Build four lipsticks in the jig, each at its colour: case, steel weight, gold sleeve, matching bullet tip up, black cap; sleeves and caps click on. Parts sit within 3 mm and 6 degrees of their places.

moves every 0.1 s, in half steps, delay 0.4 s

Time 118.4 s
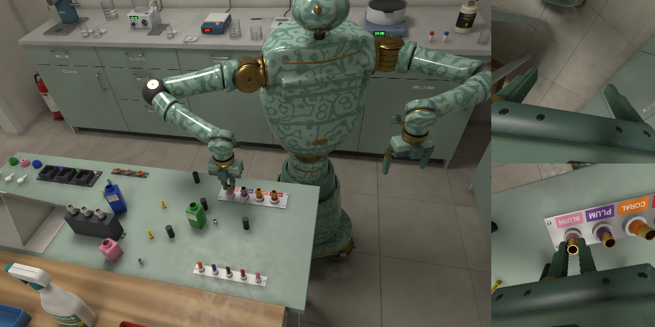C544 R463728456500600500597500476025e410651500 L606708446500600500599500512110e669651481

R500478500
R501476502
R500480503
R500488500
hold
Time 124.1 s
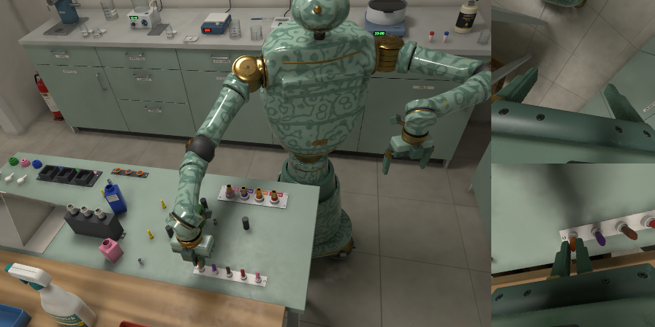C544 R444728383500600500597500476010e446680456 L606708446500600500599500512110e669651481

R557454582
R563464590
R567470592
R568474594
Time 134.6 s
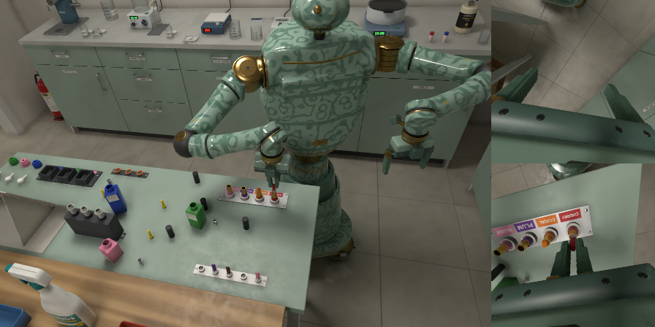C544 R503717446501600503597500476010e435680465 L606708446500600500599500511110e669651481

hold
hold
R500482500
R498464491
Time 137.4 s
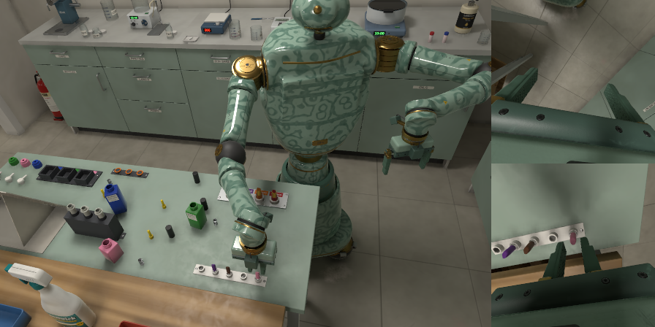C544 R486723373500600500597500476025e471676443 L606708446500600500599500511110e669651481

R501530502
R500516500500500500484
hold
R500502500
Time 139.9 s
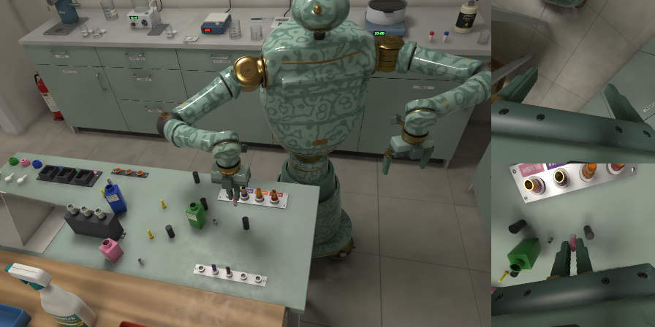C544 R470709431500600499597500476010e419669481 L606708446500600500599500511110e669651481

R491518534e499444526
R496512515
hold
hold
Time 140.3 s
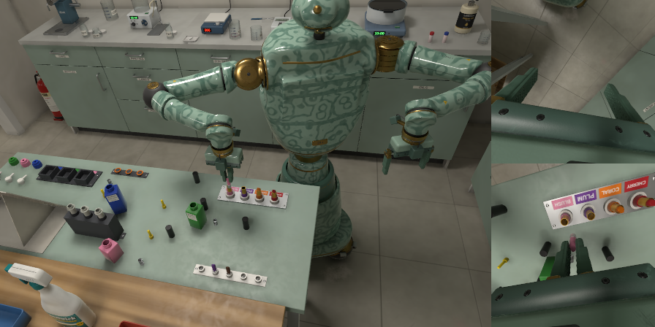C544 R465710451500600499597500476010e410650499 L606708446500600500599500512110e669651481

hold
R501506502
R501512502
R501516502
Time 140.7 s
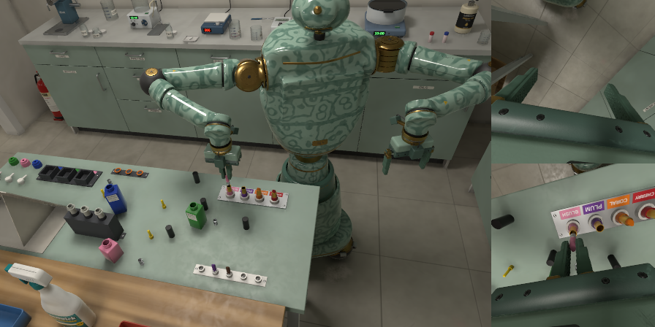C544 R463713456500600500597500476010e410643503 L606708446500600500599500511110e669651481

R498518501
R498528501
R500536500
R501536502
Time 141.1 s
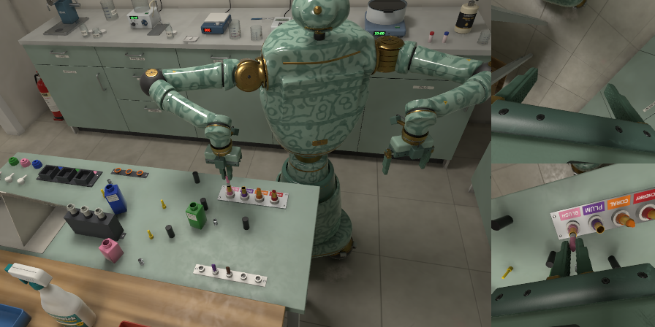C544 R464714456500600500597500476010e410643502 L606708446500600500599500511110e669651481

R501530502500500500510
R501516502
hold
hold
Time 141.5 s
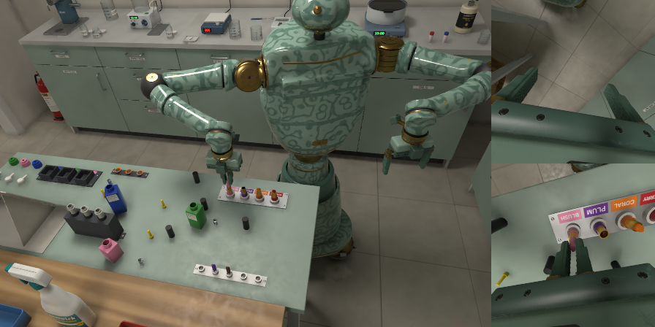C544 R463720456500600500597500476010e410646501 L606708446500600500599500511110e669651481

hold
hold
R499482498
R498464491
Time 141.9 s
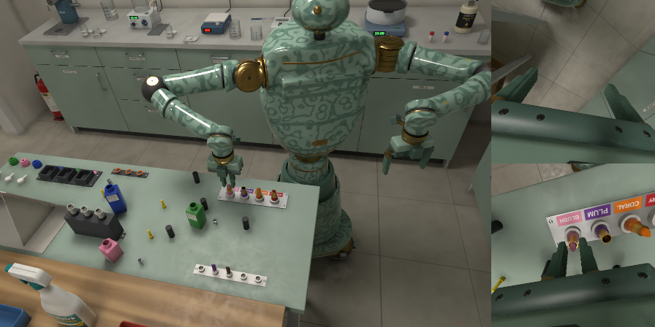C544 R464724456500600500597500476020e410649501 L606708446500600500599500512110e669651481

R494460462
R489466428500500500505
R486480405
R486490395
R487496392
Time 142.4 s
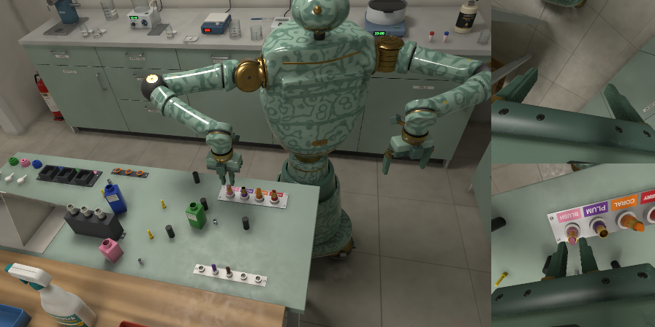C544 R464720455500600500597500476020e410647501 L606708446500600500599500511110e669651481

R485498394
R485500394
R485502394
R485504394
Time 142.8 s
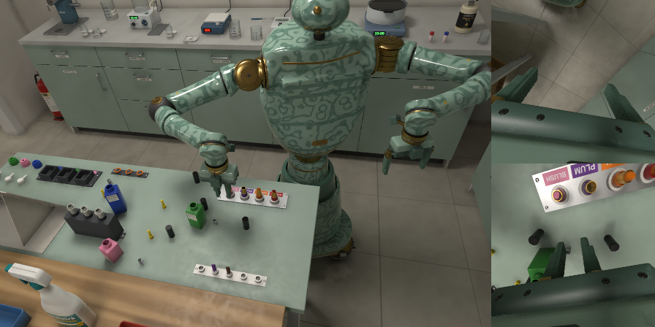C544 R461715437501600500597499476025e413664492 L606708446500600500599500511110e669651481

R485506394
R484510392
R483514395e579516425
R486518405e579510433
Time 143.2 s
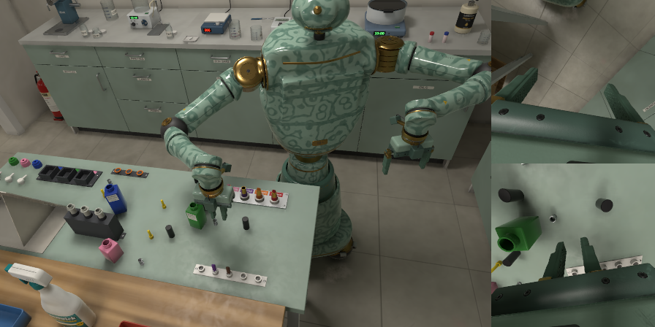C544 R458715413501600501597499476025e423675477 L606708446500600500599500511110e669651481

R488522421
R492524446
R494522469
R496514488
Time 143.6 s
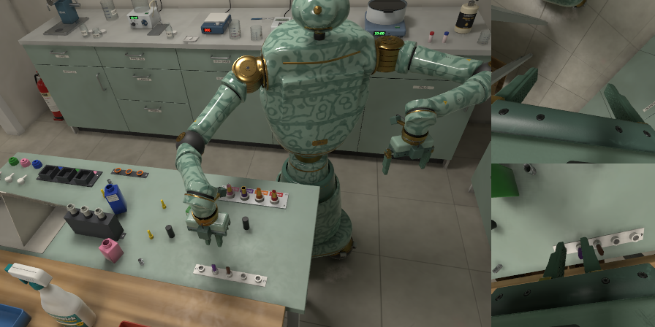C544 R456718391501600501597499476025e438678461 L606708446500600500599500512110e669651481

hold
hold
hold
R500518500
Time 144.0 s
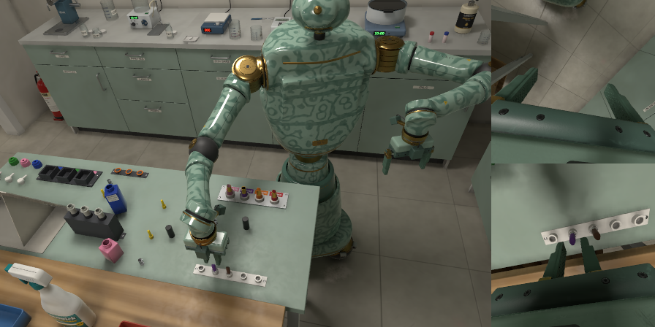C544 R455722381501600501597499476025e449678452 L606708446500600500599500511110e669651481

R500532500
R498530501
R498514501500500500484
R500506500
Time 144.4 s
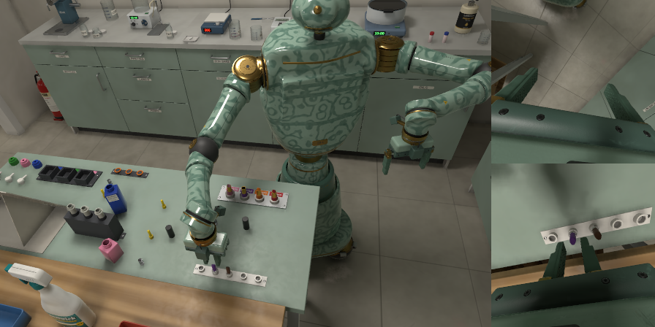C544 R454723381500600500597500476025e449678452 L606708446500600500599500511110e669651481

hold
hold
hold
R500484503
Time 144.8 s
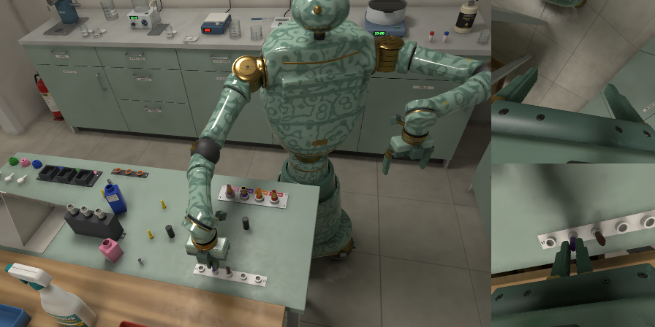C544 R454728381501600500597499476010e450680453 L606708446500600500599500511110e669651481

R500464507
R510446533
R523444563
R529452588
R532462599
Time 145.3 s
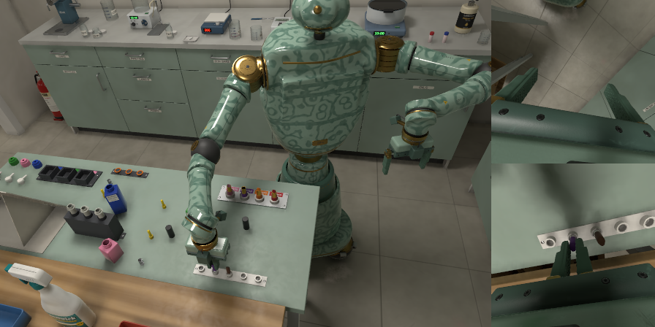C544 R454727381500600500597500476010e450680453 L606708446500600500599500512110e669651481

R534470605
R535474606
R535476609
R533478608e452470553
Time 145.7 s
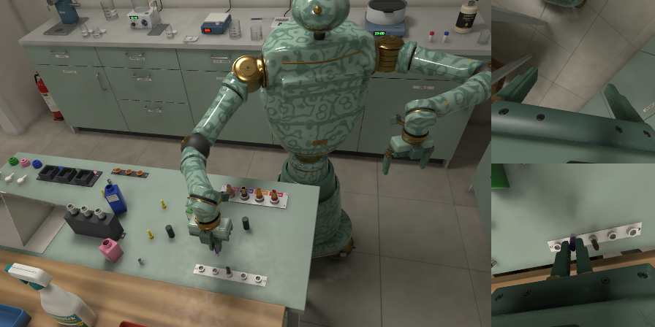C544 R458717391500600499597500476010e440680460 L606708446500600500599500511110e669651481

R535480606e460470550
R535482606e465468546
R536486608
R535494606
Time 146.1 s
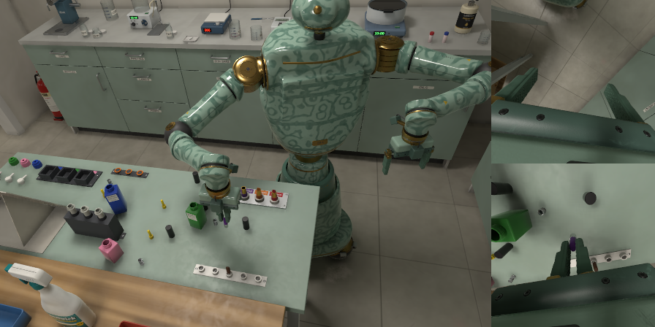C544 R464711413500600499597500476010e426674472 L606708446500600500599500512110e669651481

R532504596
R527516582
R518526554
R509528528
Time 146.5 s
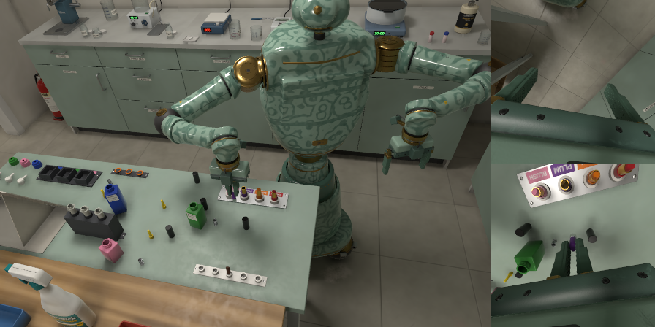C544 R471707435500600499597500476010e418668482 L606708446500600500599500512110e669651481

R503518510
R501506504
hold
hold
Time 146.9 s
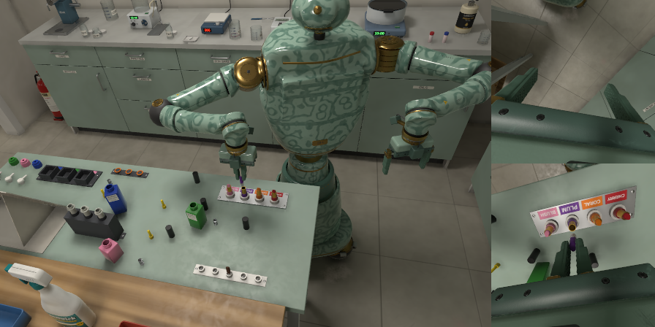C544 R476710451500600500597500476010e415664489 L606708446500600500599500511110e669651481

R500506500
R500512500
R500516500
R501518502
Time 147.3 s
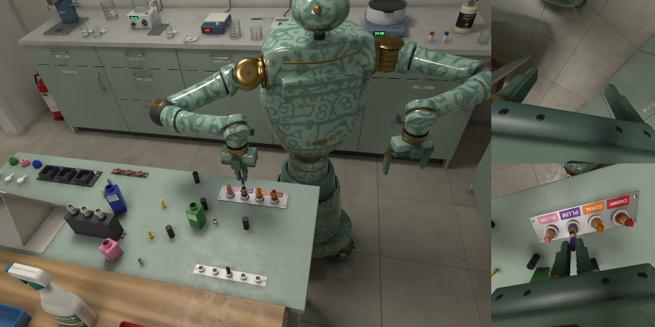C544 R477713452500600500597500476010e414664489 L606708446500600500599500511110e669651481

R500526503
R498534501
R500536500
R501530502500500500510
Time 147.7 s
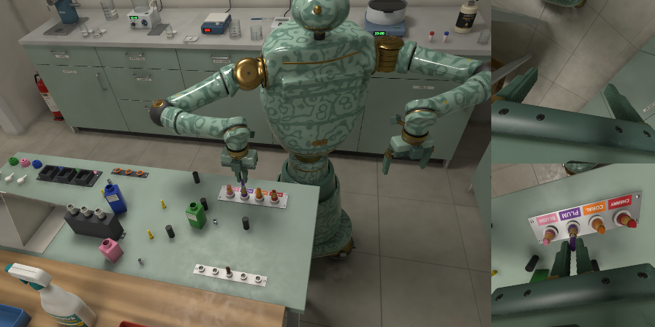C544 R476715452500600500597500476010e414665490 L606708446500600500599500511110e669651481

R501518502
hold
hold
R498498501
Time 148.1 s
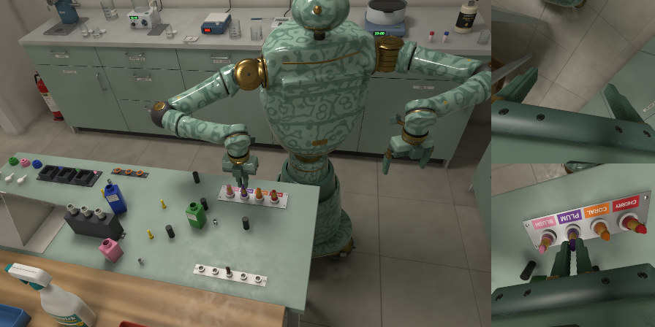C544 R477722452500600500597500476013e415667490 L606708446500600500599500511110e669651481

hold
hold
hold
R500480497
R500460490
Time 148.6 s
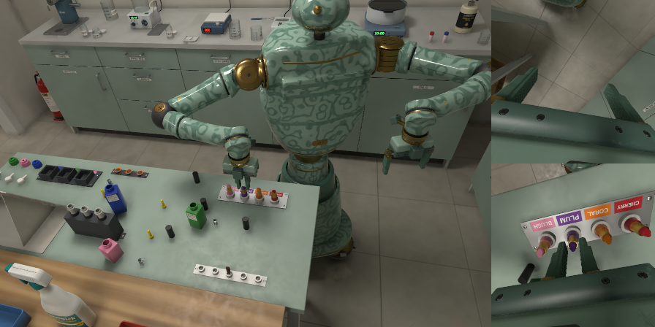C544 R477724452500600500597500476020e415668491 L606708446500600500599500512110e669651481

R502456459
R502468423500500500515e527534452
R501488399e540548440
R502506393
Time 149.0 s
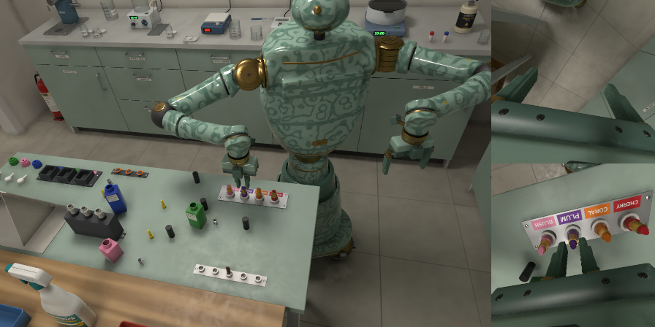C544 R476722452500600500597500476020e415667490 L606708446500600500599500511110e669651481

R502522403
R503530418
R502534446
R500532473
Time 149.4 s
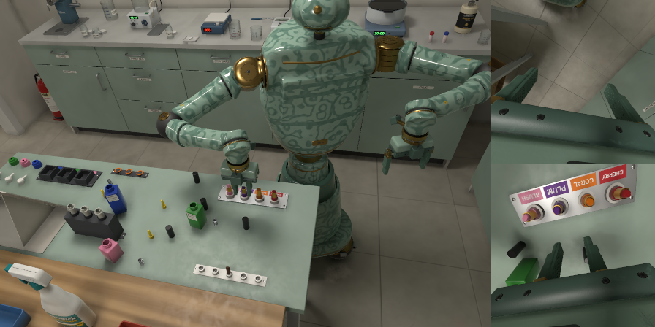C544 R477716436501600501597500476035e420672482 L606708446500600500599500512110e669651481

R498520491
hold
hold
hold
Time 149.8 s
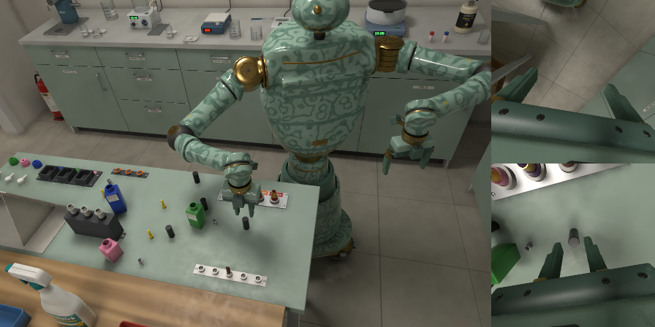C544 R478722421500600501597500476035e428679473 L606708446500600500599500511110e669651481

R500520500
R498538501e507528510
R498536501
R501520502500500500465
R501508502
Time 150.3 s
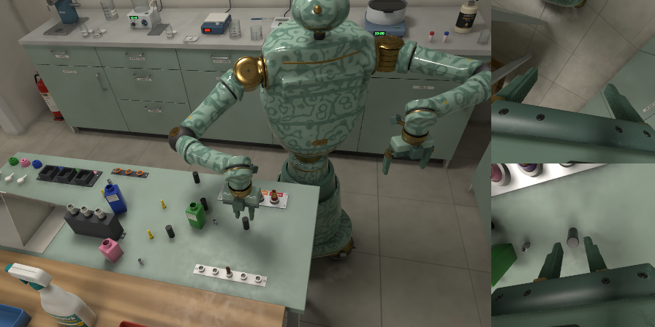C544 R478724421500600500597500476035e429681473 L606708446500600500599500511110e669651481

R501504502
hold
hold
hold
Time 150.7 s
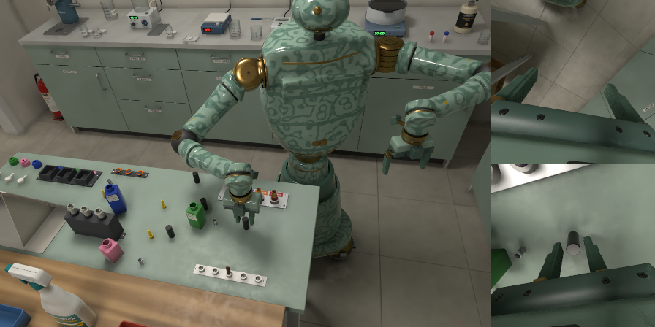C544 R478730420500600500597500476024e430685474 L606708446500600500599500511110e669651481

hold
R505490506
R512474513
R528456527
R542446543
R552442553500500500500
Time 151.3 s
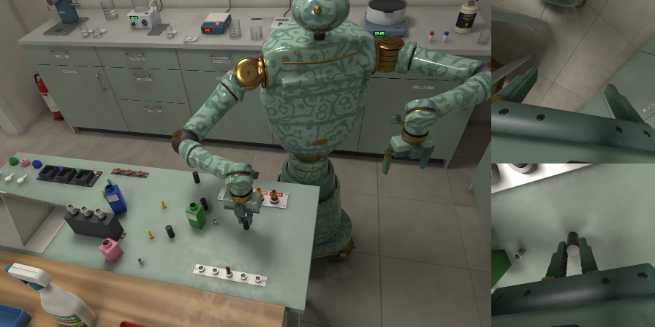C544 R478730420500600500597500476020e430686474 L606708446500600500599500512110e669651481

R559444558
R561446562
R561450562
R558460557e522480466
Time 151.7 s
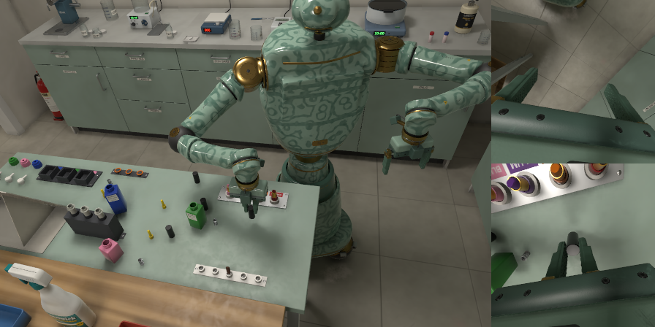C544 R484721427500600500597500476020e429681472 L606708446500600500599500512110e669651481

R550476550
R535496536
R520510520
R509510508
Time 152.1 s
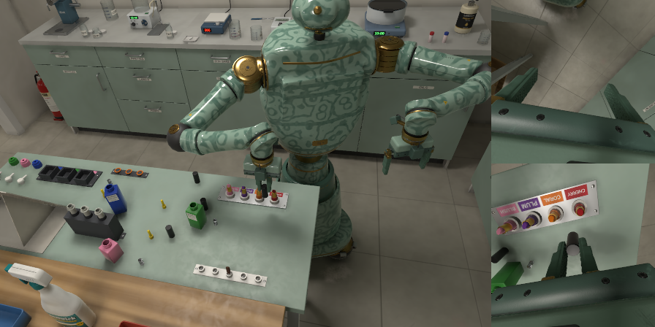C544 R496711440500600500597500476020e430674466 L606708446500600500599500511110e669651481

hold
hold
hold
R498512501
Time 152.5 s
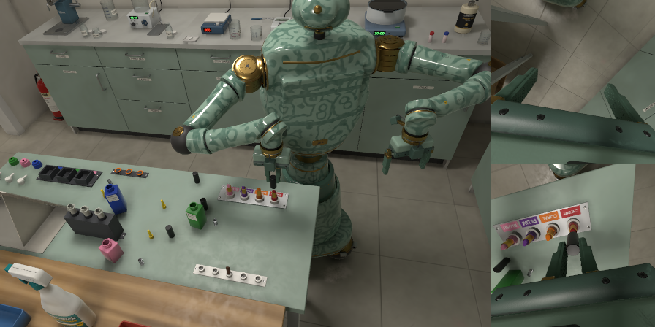C544 R503710446500600500597500476020e434673462 L606708446500600500599500511110e669651481

R497522500
R497524500
R500520500
R501516502
R501516502
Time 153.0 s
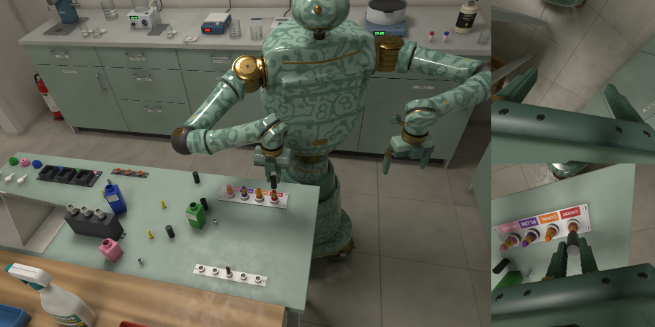C544 R503711446500600500597500476020e434674463 L606708446500600500599500511110e669651481

R500518500
R500522500e503524510
R500520500
R500518500
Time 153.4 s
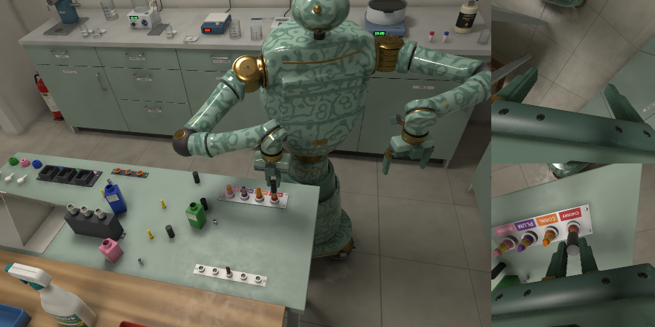C544 R503716446500600500597500476020e434678464 L606708446500600500599500512110e669651481

R500516503
R500516503
R500518503
R498522501
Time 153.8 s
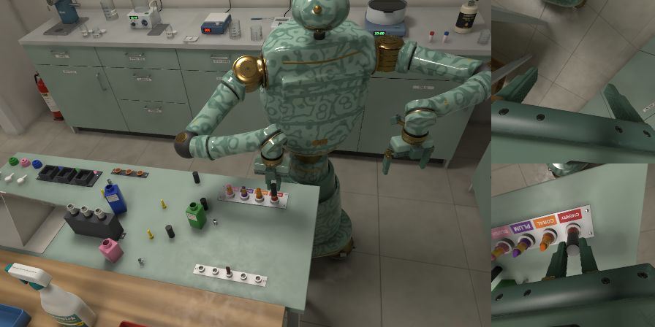C544 R502720446500600501597500476020e435682466 L606708446500600500599500511110e669651481

hold
hold
R498512501
R498504501
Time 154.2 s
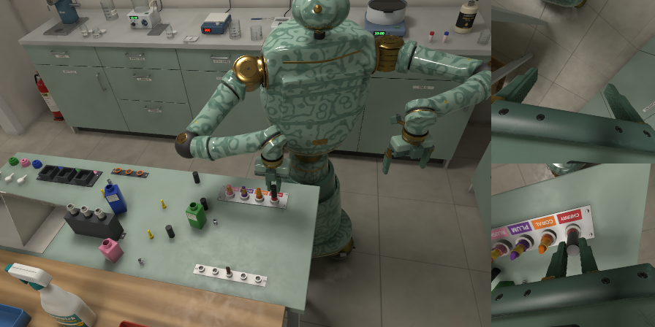C544 R503722446500600500597500476020e435683467 L606708446500600500599500512110e669651482

R498496501
R500488503
R501488502
hold
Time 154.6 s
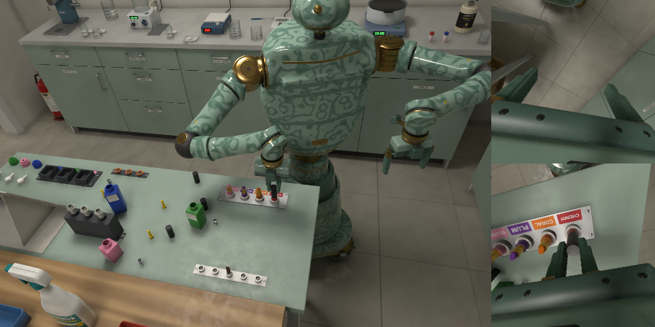C544 R503722446500600500597500476020e435683467 L606708446500600500599500512110e669651481

R500498500
hold
hold
R500504500
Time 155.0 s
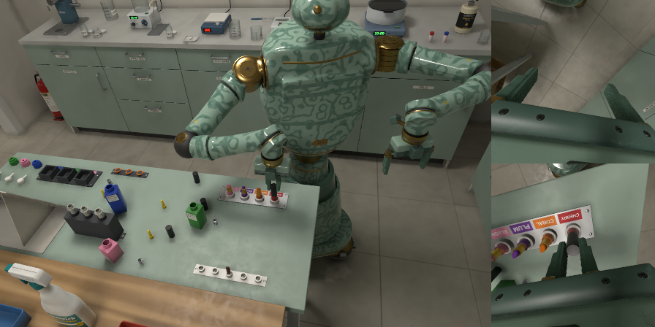C544 R503720446500600500597500476020e435681466 L606708446500600500599500511110e669651481

R500508500500500500510
hold
R500502503
hold
hold
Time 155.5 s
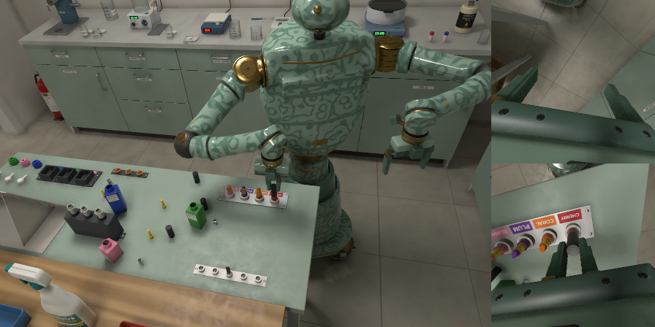C544 R503721446500600500597500476020e435681466 L606708446500600500599500511110e669651481

hold
R500480500
R496462501
R472448499e476464505
R442448499
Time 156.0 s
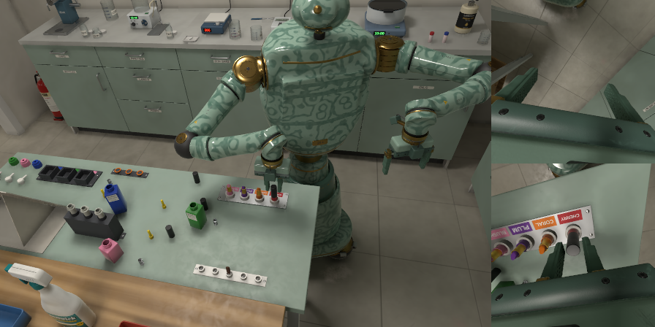C544 R502722446500600500597500476030e435682466 L606708446500600500599500512110e669651481

R413464498
R397488500
R392504499500498500500
R392512499500494500505
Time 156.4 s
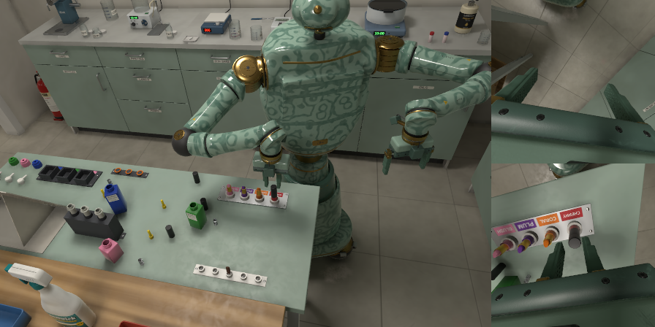C544 R500715446500600500597500476030e433677466 L606708446500600500599500511110e669651481

R392516499501488502500
R392518499500482503500
R393522498498480501500
R396526498500478500500
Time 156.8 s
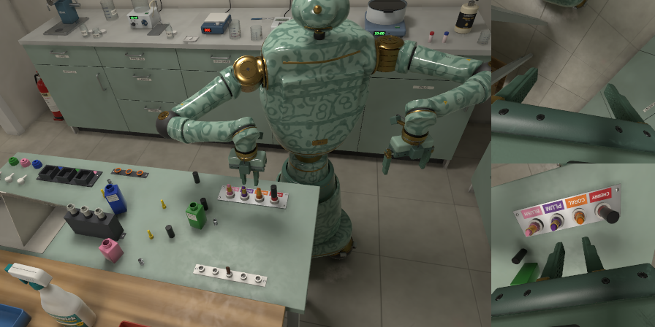C544 R481711445501600500597499476030e419668481 L606708446500600500599500511110e669651481

R409530499500480500500
R424532499500482500500
R450530500500486500500
R471526502500490500500
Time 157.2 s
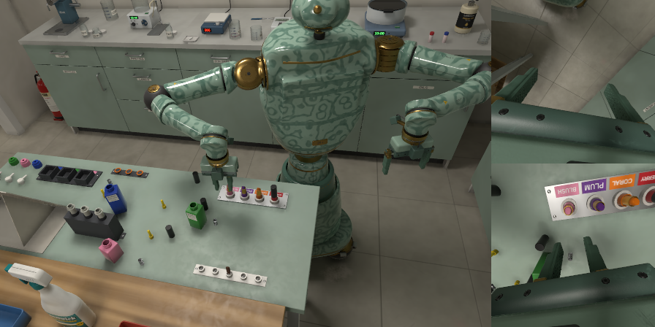C544 R461714444500600500599500485035e411652498 L606708446500600500599500511110e669651482

R488516501498494501500
hold
hold
hold
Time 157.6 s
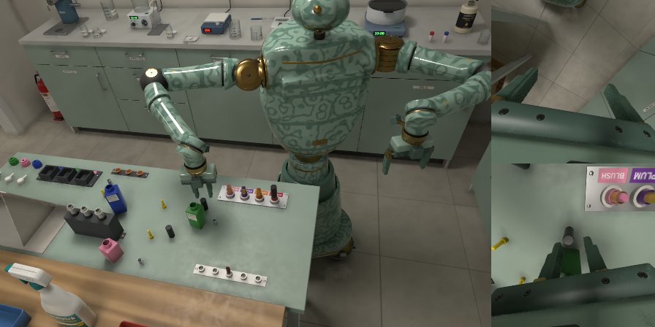C544 R442722443501600500600499499035e410643504 L606708446500600500599500512110e669651482

R503520500
R503538500
R501536502
R498520501500500500465
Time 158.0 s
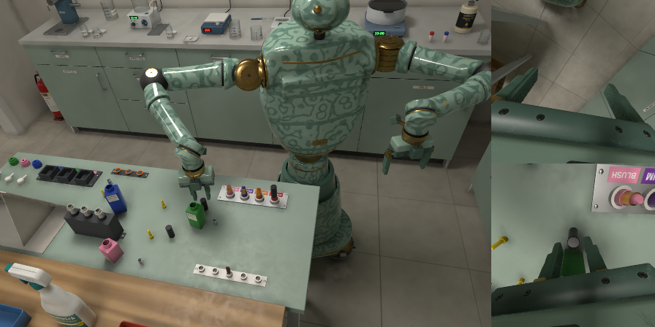C544 R441724443500600500600500502035e410643504 L606708446500600500599500511110e669651481

R501508502
R503504500
hold
hold
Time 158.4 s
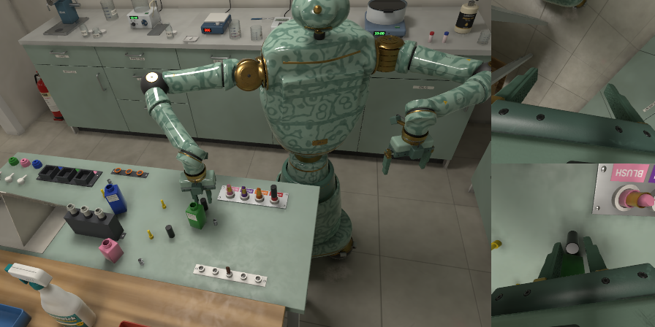C544 R441730443500600500600500502035e410646503 L606708446500600500599500511110e669651481

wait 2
R506486501500502500500
R517468502500504500500
R540450503500506500500
R565442506502508499500
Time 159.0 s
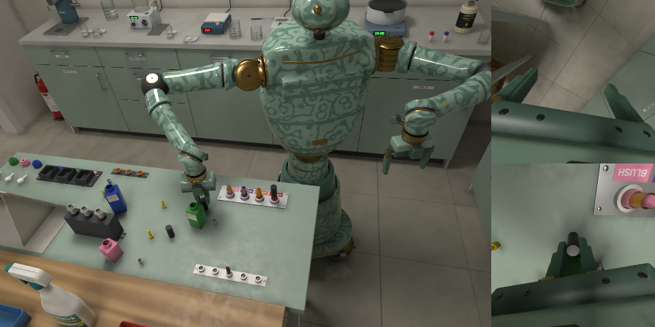C544 R441730443500600500600500502020e410646502 L606708446500600500599500511110e669651481

R582442509502512499500
R590446510500514500500
R596450511500514500500
R598454511500514500500
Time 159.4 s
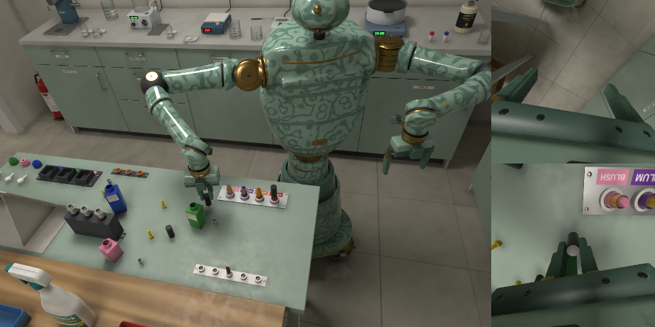C544 R447723444500600500600500498020e410645503 L606708446500600500599500512110e669651481

R600460510500516500500
R599468508500516500500
R593484507500512500500
R579500508500510497500
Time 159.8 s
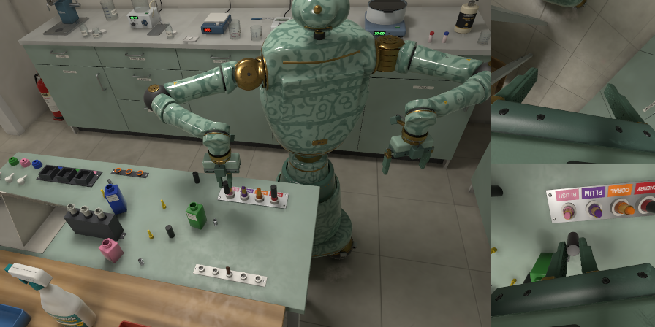C544 R465712446500600500599500489020e411655497 L606708446500600500599500511110e669651481

R550516507500508497500
R524524505
R508518504500504500500
R503506500500502500500
